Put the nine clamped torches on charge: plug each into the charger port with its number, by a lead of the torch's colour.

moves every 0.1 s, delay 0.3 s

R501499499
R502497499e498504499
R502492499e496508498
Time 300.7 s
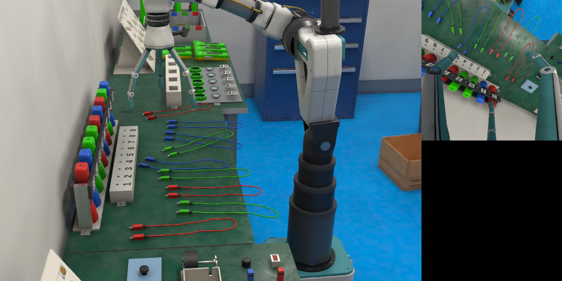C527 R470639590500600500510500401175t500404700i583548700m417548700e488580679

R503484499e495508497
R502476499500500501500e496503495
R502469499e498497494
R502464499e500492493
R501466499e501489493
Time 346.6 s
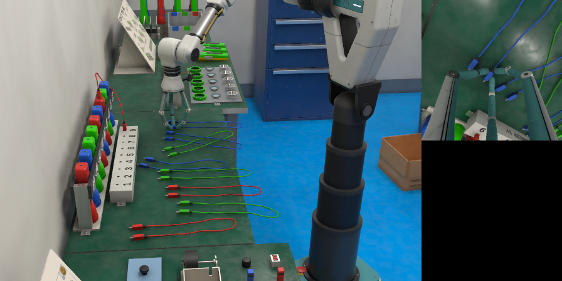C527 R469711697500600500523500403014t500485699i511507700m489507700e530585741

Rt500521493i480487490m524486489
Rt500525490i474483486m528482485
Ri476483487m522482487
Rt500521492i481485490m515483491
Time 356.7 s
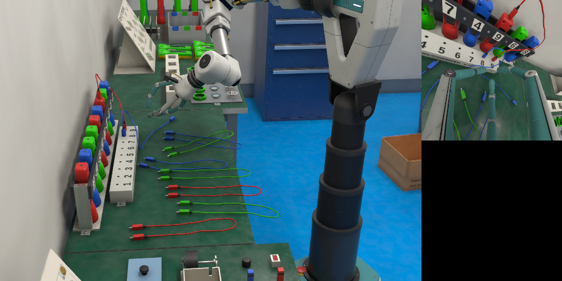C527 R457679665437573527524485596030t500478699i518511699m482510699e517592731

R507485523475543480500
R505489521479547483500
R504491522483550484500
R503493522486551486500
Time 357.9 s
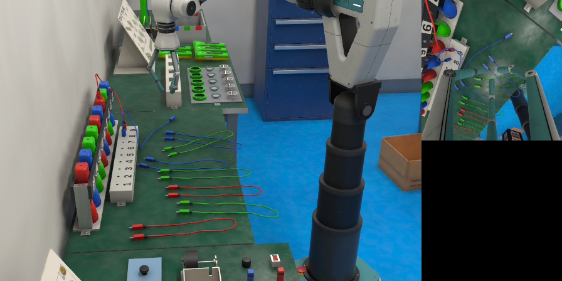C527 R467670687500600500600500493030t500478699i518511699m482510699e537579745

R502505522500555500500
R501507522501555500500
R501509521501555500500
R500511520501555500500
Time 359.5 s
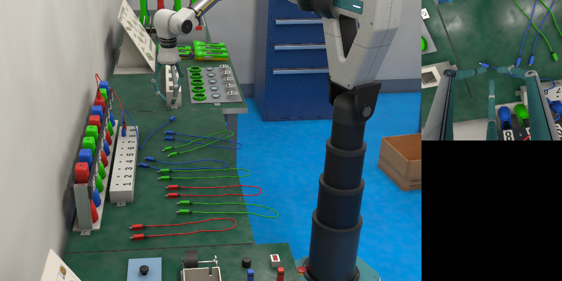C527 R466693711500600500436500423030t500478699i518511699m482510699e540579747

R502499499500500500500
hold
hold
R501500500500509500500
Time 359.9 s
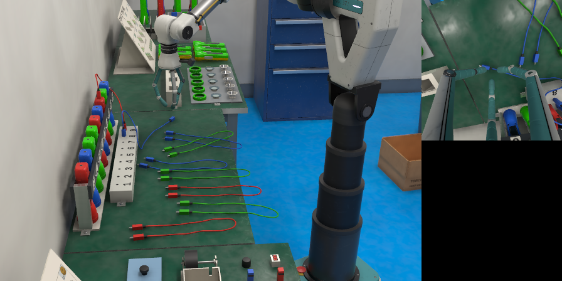C527 R466695711500600500434500425030t500478699i518511699m482510699e540580747

R500502501500518500500
R499505503500529500500
R498507504500538500500
R498510506500545500500
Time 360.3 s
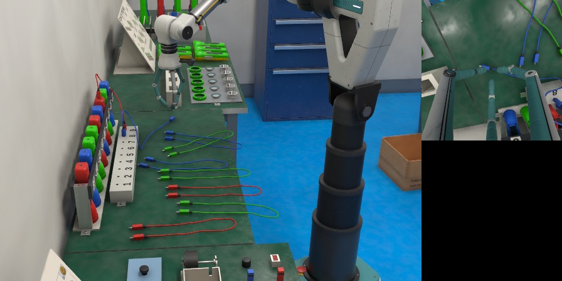C527 R466695711500600500431500428030t500478699i518511699m482510699e540580747

R498511507500550500500
R498512507500551500500
R498512506500548500500
R499512504501542500500
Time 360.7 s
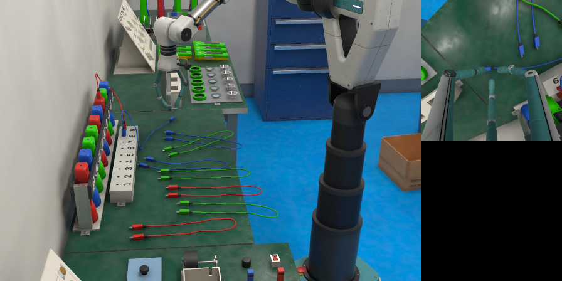C527 R465698712500600500408500461030t500478699i518511699m482510699e538580746

R499513503501534501500
R500517501501522501500
R501521501
R501521499
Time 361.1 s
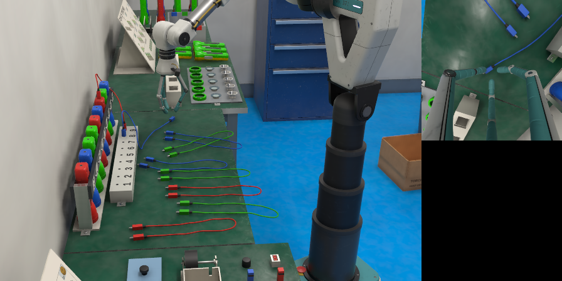C527 R464702714501600500401501512030t500478699i518511699m482510699e536581745

R501517499
R501511499
R502506500t500502500i499499500m502499500
Rt500504500i497498500m503498500
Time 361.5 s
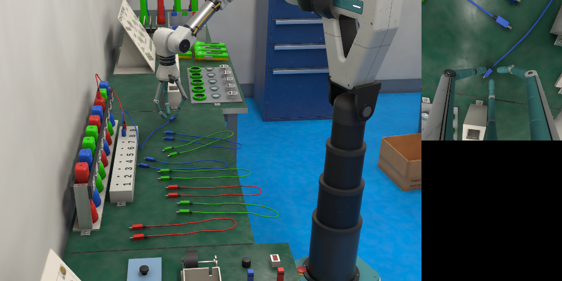C527 R464709714500600500403500526030t500478699i518511699m482510699e534583744

Rt500504500m503498500
Rt500504500i497498500m503498500
Rt500504500i497498500m503498500
Rt500504500i497498500m503498500
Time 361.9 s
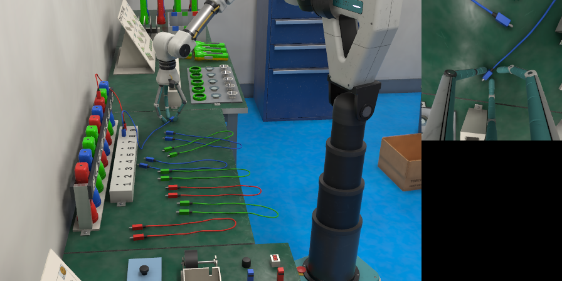C527 R464711715500600500403500526025t500481699i517510699m484509699e533584743

Rt500504500i497498500m503498500
Rt500504500i497498500m503498500
Rt500499500i497498500m504498500
Rt500499500i496498500m499500500
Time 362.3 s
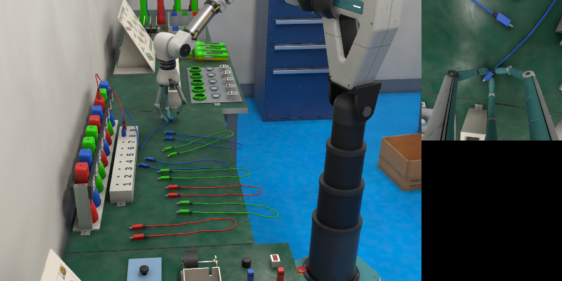C527 R464711715500600500403500526017t500485699i513508699m488507699e533584743

Ri496498500
Ri496498500
Ri496497500
Rt500505498i495497498m506497498
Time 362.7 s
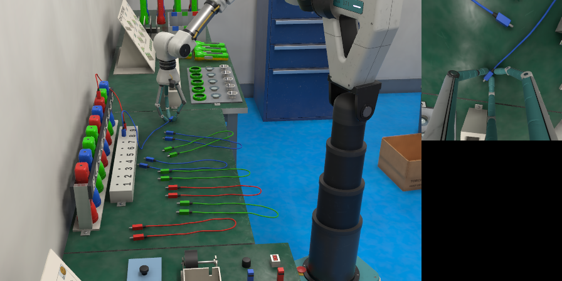C527 R464711715500600500403500526015t500484699i510506699m489506699e533584743

Rt500515495i485491493m518490493
Rt500523491i475485486m527485487
Rt500524490i475483486m524484487
R501499499t500524490i476482486m521483488
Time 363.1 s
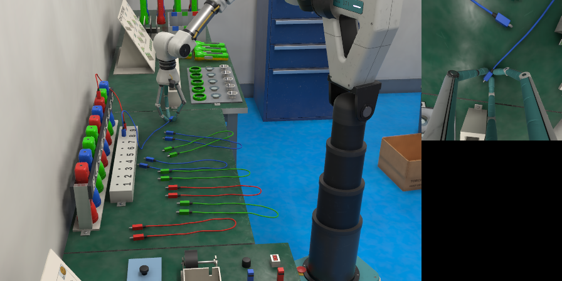C527 R464711715500600500403500526011t500485699i507505699m490506699e533584743

Rt500517494i485486492m512487494
Rt500515495i486486493m511487494
Rt500516495m511486494
Ri486485492
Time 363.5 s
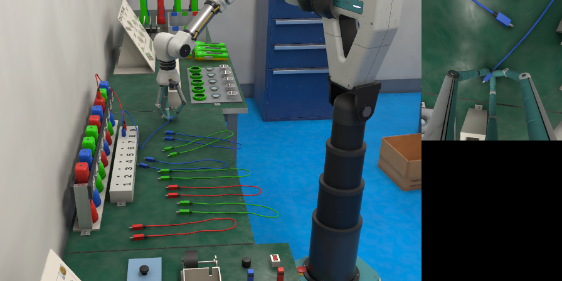C527 R464712715500600500403500526005t500487698i504505697m495506697e533584743

hold
R501497499
R501487499t500518494i487485493m511486494
R500473499
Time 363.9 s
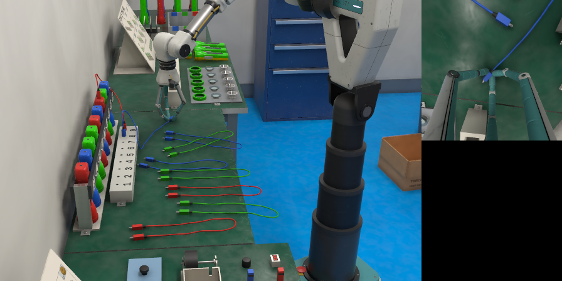C527 R464712715500600500403500526006t500486698i504504698m494505698e533584743

R497456498500497501500
R494445497500491502500
R492443496502480506500t500519493i489485493m510486494e521490511
R491448496504469510500e524491512
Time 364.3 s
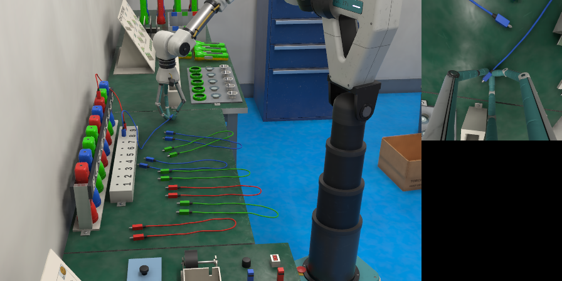C527 R463707714500600500403500526005t500486699i504504698m494504698e535582745

R492458495507460514500e525492511
R493466495509456515500t500520492e526491511
R494472495511455515500t500522492i488484492m511485493
R494476495513455514500i488483492
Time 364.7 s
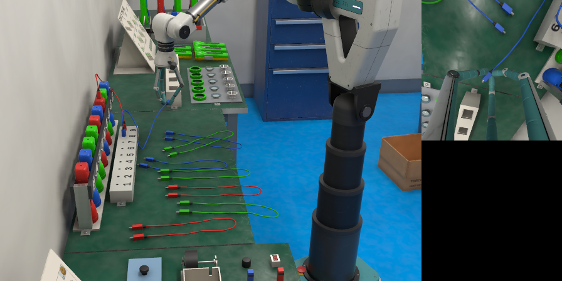C527 R460691714492600502400492503006t500486699i504503698m494504698e543578748

R494478495515455514500t500520492i490484493m509486494
R493479495517456513500t500519493
R493480495519456513500t500522491i487482491m511484493
R492481495520457513500t500522492i490484493m508486495
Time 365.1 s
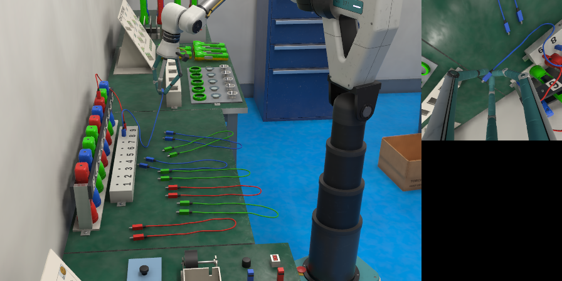C527 R456682713474596506414480454005t500486699i504503698m494504698e550575751

R492482495522458512500i488482491m511484493e513494504
R491482495524459512500t500524490i485480489m514482491
R491483494527460511500t500522492i488482492m511484493
R490484495529461511500t500523491i486481490m513482491
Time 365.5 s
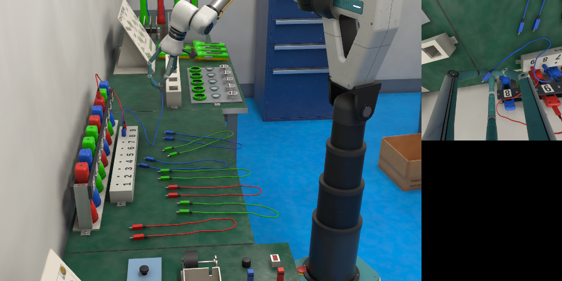C527 R452675712457590509448484416006t500486699i504503698m493504698e554572752

R490485494530462511500t500521492i489482492m510484493
R489485494531463511500t500520493i491484493m508485494
R488486495533464510500t500523492i488482492m511483493
R488487494534466510500t500527489i485480490m514482491
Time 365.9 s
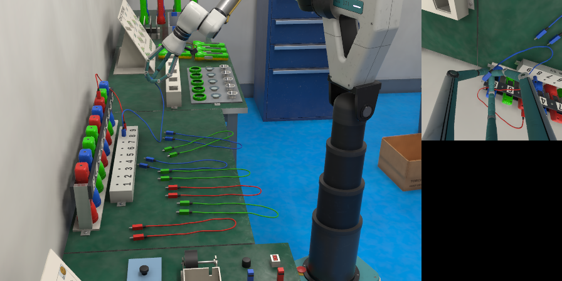C527 R448670710442581512491508401005t500485699i504502697m493503697e555571752

R487488494536468510500i484479489m515481490e492502498
R487489494537469510500i485479489e492506498
R486489494539471510500
R486489495540473509500
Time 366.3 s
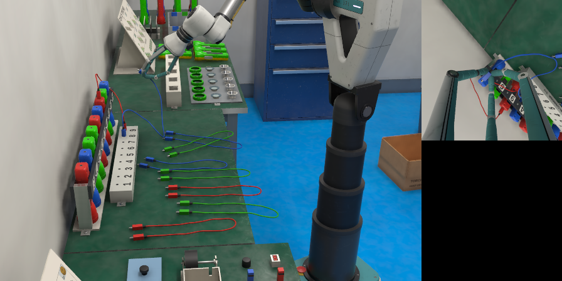C527 R443665709429569514525544414005t500485699i504502697m493503697e554570751

R486491494542474509500
R485492495543476508500t500520493i493485494m507486495
R485492494544477507500i493486495
R484492494544479505500m507487495
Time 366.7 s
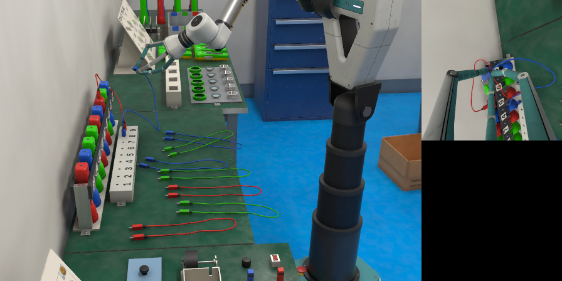C527 R437661708418555516542577451005t500485699i504502697m493503697e550572750

R484492494545480503500t500522492
R483492495545481501500
R484494495546481498500
R483493496546482496500
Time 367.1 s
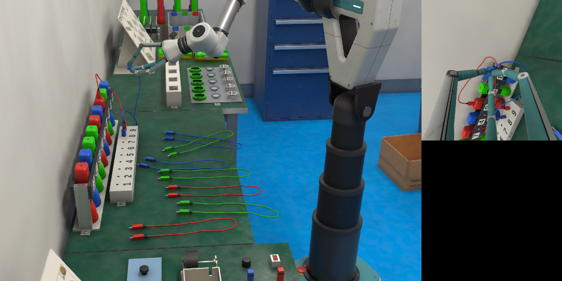C527 R432658707410541517542591504006t500485699i504502698m493503698e544575748

R483494495546483494500
R483495496546483492500
R483495496546483492500
R483496496546483492500
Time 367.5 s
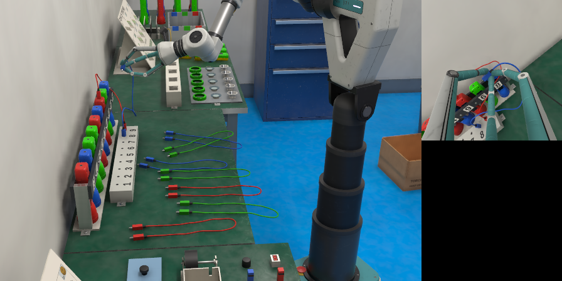C527 R426656705408534517538575555006t500485699i504502698m493503698e540577747

R482497496546483492500
R480497496545483492500
R477499496542484492500
R476501496536487493500
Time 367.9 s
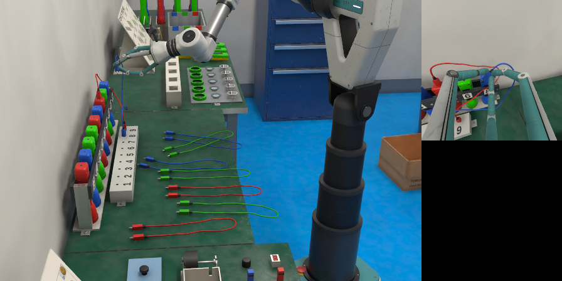C527 R420655704408534517529534589006t500485699i504502698m493503698e537579746

R475504497525491496500
R477506498514495498500
R483504499
hold
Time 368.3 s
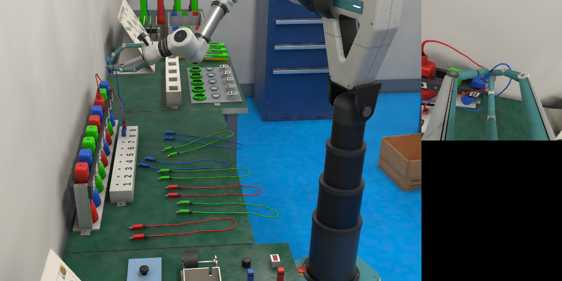C527 R412655703408534517515490598006t500485699i504502698m493503698e534583744

hold
hold
hold
R501505500
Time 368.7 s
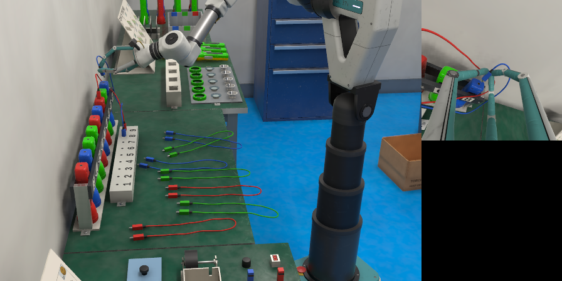C527 R406657703408534517511482598006t500485699i504502698m493503698e531585742

R501511500
R500514501
R498512502
R498509502
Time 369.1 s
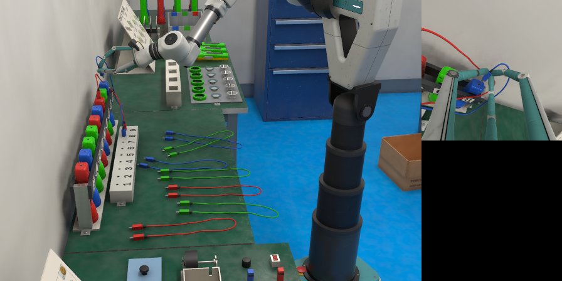C527 R406659703408534517511482598006t500485699i504502698m493503698e531586742

R500507501t500518494i483490492m517491492
R503505499500499499500
R506505498
R507503498500500497500t500520493i481487490m519488491
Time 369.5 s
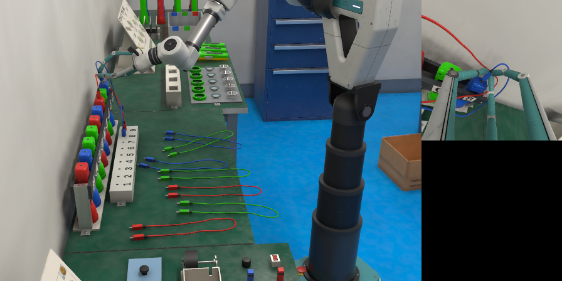C527 R405662704407534517512482598005t500485699i504503698m494503698e530588741

R508502498500500496500t500522492i478485488m522486489
R508502499500500495500t500524490i475483485m524484486
R508501499499500494500
R508501500499500494500t500524491m524484487
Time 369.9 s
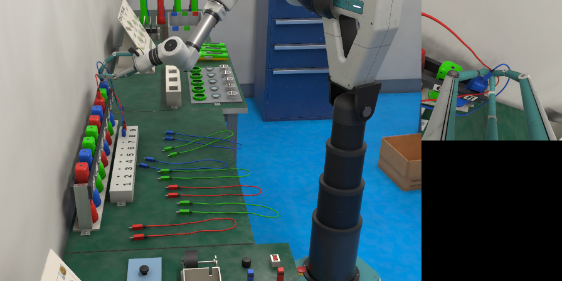C527 R406663704408535517511482598005t500486699i504505698m495505697e530587741

R507502499499500494500t500523491i476483486
R506502499
hold
hold
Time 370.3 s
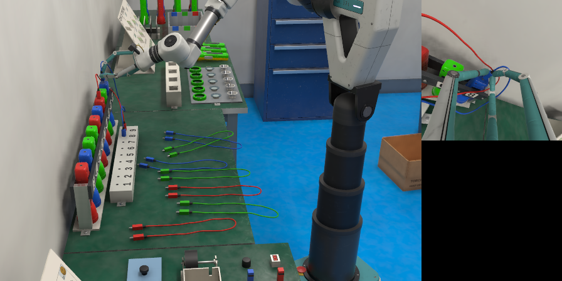C527 R408662704410540517510482598005t500487698i503505697m495505698e531586742

hold
R503503498503499498500t500526490i474480485m528482484
R503504498505499497500t500528489i472479483m530480482
R503505497506500497500t500528488i471479482
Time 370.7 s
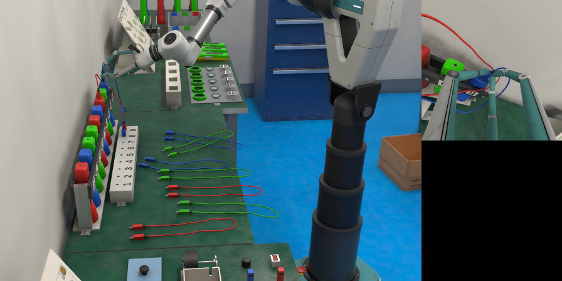C527 R408662704410541517510482598005t500487698i503505697m495505698e531585742

R503507497505500498500m531480481
R503508498
R503508499
R503508500
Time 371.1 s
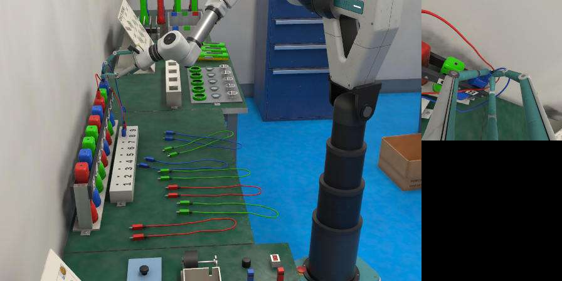C527 R408663703411541519510477597005t500487698i503505697m495505697e531586742

hold
hold
R503508500t500528488i470479482m530480482
R503508500501500497500
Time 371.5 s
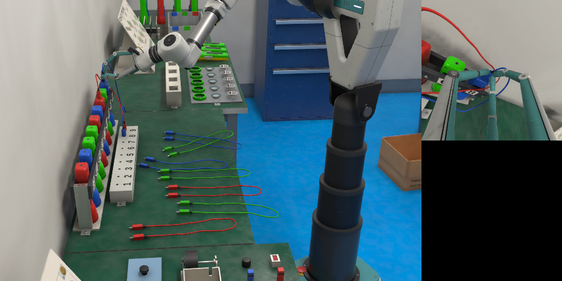C527 R408663703411541519510476597005t500487698i503505697m495505697e530587741

R503509500
R502509500
R502509500500500497500
R502508500
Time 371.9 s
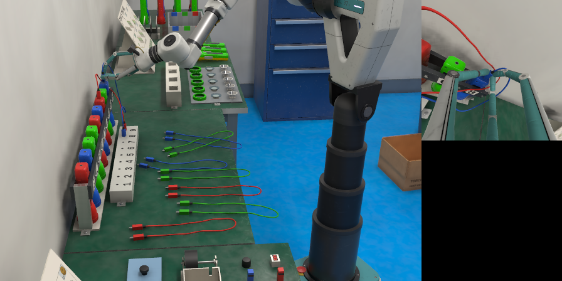C527 R408663703411541519510475596005t500488698i503506697m495506697e530587741

hold
hold
R503503500
R503501500
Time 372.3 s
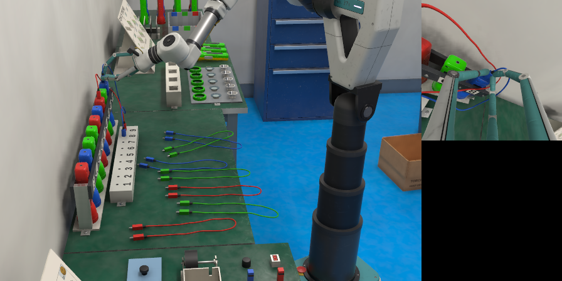C527 R408664703411542519509475596005t500488698i503506697m495506697e530587741

R503500500t500520492i479484488m521485488
Rt500506498i498494497m504495497
Rt500497502i511502502m492502502
Rt500496502i513503503m490503502
Rt500496501i513503503m489503502
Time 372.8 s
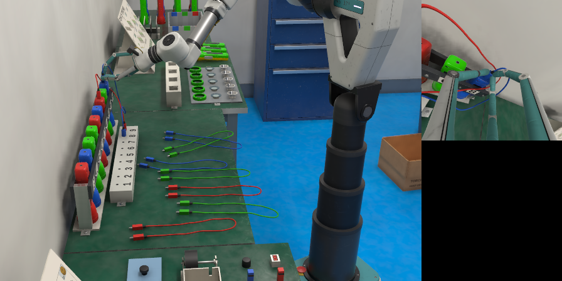C527 R408664703412543519509475596005t500487698i503506697m495506698e530587741

Ri508502501m495502500
Ri502501500m499500500
R503496499m501500500
R512491497i500501500
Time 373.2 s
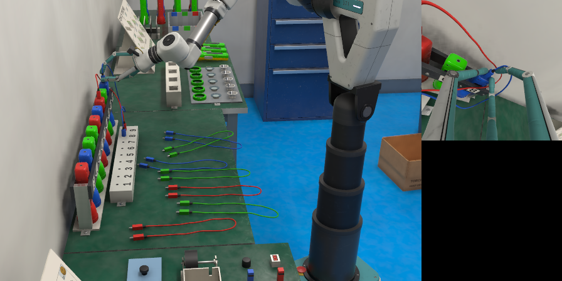C527 R409665703412544519509475596024t500482700i516509700m484509700e530587741

R524485494i500501500
R539481487
R550480480498501499500i499500500
R551484472488505494500
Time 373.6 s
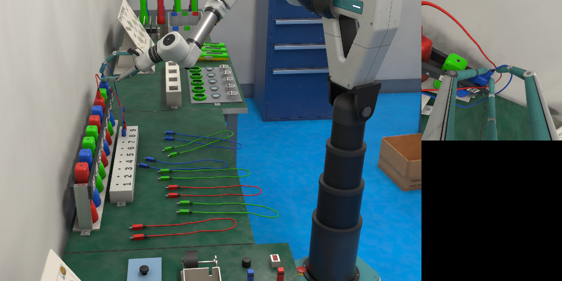C527 R410664703412544519509475596025t500481700i517509700m485509699e532585742

R546490467476510489500e513487508
R535496466465517486500
R527500467459522485500
R521504468457527485500
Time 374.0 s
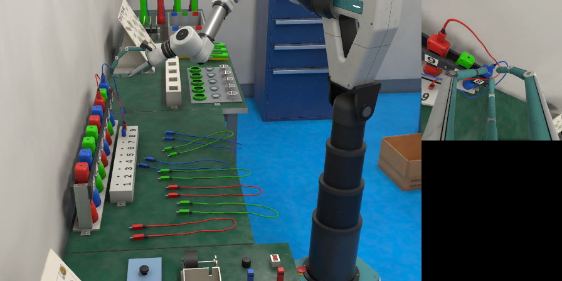C527 R424659696414547519511481598024t500481700i516510700m485509699e536579745

R517506469458530485500
R515509467459533485500
R515510466461535485500
R514512465463537485500
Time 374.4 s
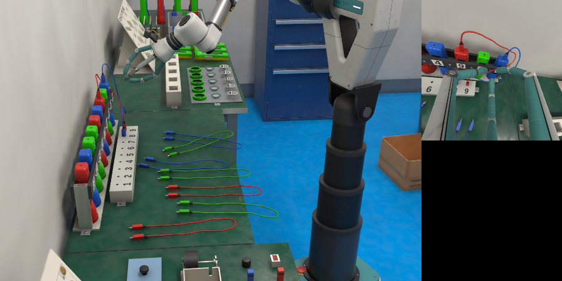C527 R434661686427567512534520592024t500481700i516510700m485509699e536579745

R514514463465539484500
R513516463468540483500
R512517460470541482500
R512519460472542481500e474515481
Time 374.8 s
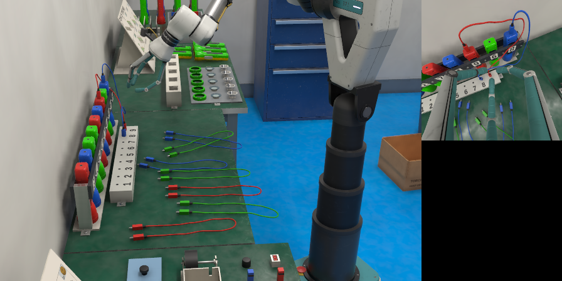C527 R439665675442582505569545556024t500481700i516510700m485509699e531583742

R512520459474544481500e474513480
R512521458477545483500e474514478
R513522456479547485500e476517478
R513524456482548488500
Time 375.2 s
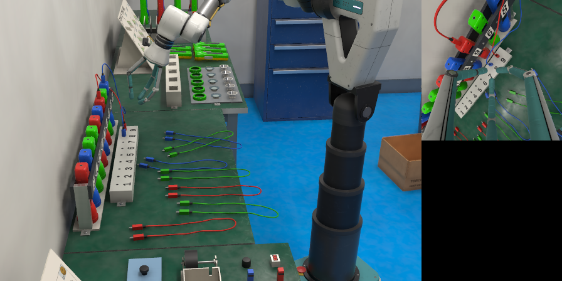C527 R443672662461592498592540504024t500481700i516510700m485509699e523588736

R513525456483550491500
R513526458485551494500
R513526459486552495500
R512525463487550496500
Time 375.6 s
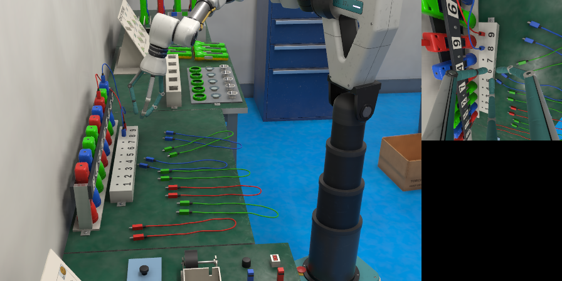C527 R448680648473596493584520450024t500481700i516510700m485509699e515594728

R510524466488547497500
R509524471489540497500
R508523476491531498500
R505516484494520499500
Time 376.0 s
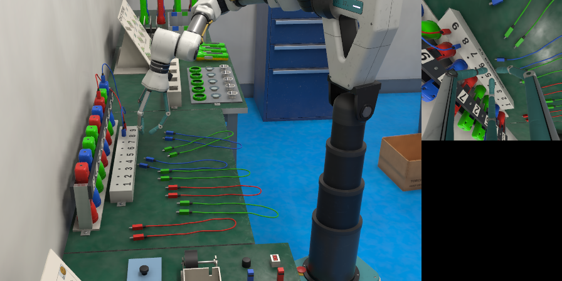C527 R451689636475596492545505411024t500481700i516510700m485509699e510603721

R504509492
Rm499500500
R502500499
hold
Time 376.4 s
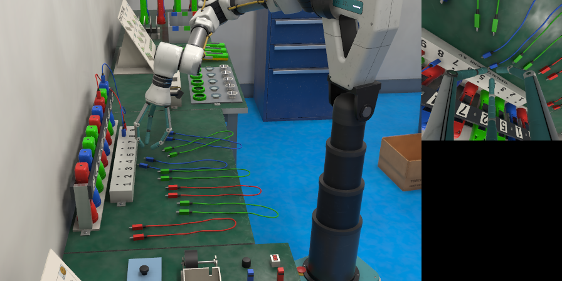C527 R453696629474596492514496401024t500481700i516510700m485509699e508609716

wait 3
R501499500
hold
hold
R498507499490501498500
R496516498479501497500
R494523498470501496500
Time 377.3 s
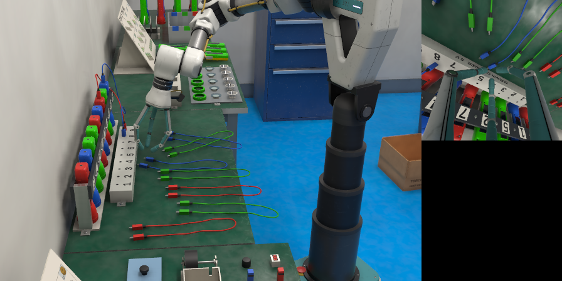C527 R453696628474596492512495401025t500481700i516510700m484509699e508609716

R493524499468501497500
R494524499475501498500
R496523499
R499520499
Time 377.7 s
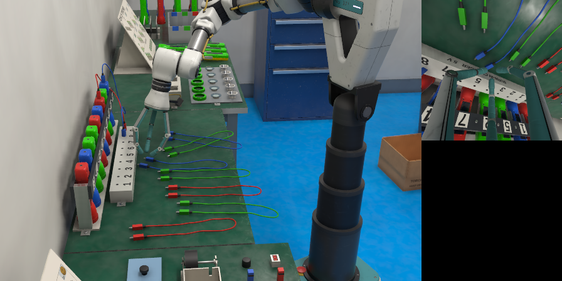C527 R452702626478593472511474404025t500481700i516510700m484509699e514608723

R501516499
R502511499
R502506499501501500500
R505503499504501498500
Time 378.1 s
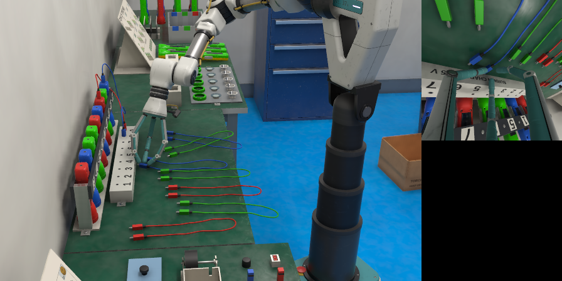C527 R450709625479588457510458410025t500482699i516510700m484509699e516609725

R508501497508502495500t500497501
R510501496515503491500
R512501495522504487500t500495502e476509468
R511501494527505485500t500494502e469510456
